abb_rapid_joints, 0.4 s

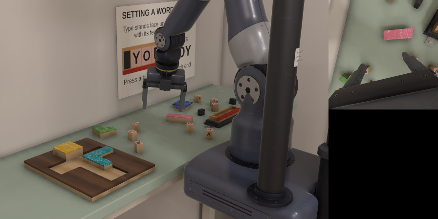R joints 7 28 111 -7 29 -135, 446 -62 74, 20 -9 -98, -71 -70 -8, 100. Torso joints 494. Camera -434 845 496, 66 -68 -32, -72 -70 1
MoveAbsJ [7.2,28.0,110.7,-7.3,29.4,-135.0], vmax, fine, tool0;
g_MoveTo 100.0;
Set_torso [493.8];

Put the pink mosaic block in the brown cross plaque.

MoveAbsJ [13.6,31.8,107.7,-21.0,30.3,-119.3], vmax, fine, tool0;
